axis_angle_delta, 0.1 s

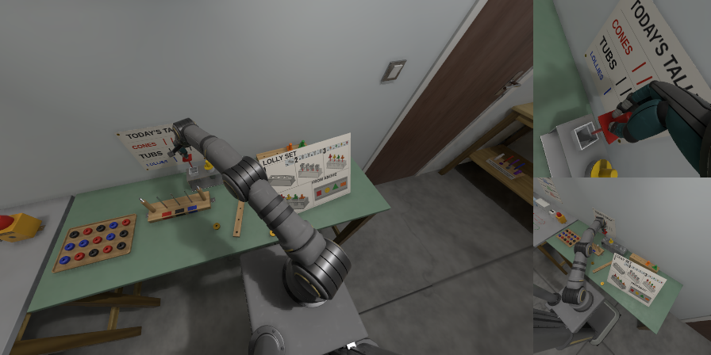R 624 342 197, 0 1 -100, 85 53 0, 7, tips 13 30 104, 18 49 105, 3 51 105. Base. Camera 12 141 757, 58 -16 -80, -26 -97 0

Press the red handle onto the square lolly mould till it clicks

position: 0.0 0.0 0.0; gripper: 0.0; thumb: -0.1 0.9 -0.3; index: -0.1 -0.2 -0.1; middle: 0.1 -0.7 -0.3
base: 0.0 0.0 0.0
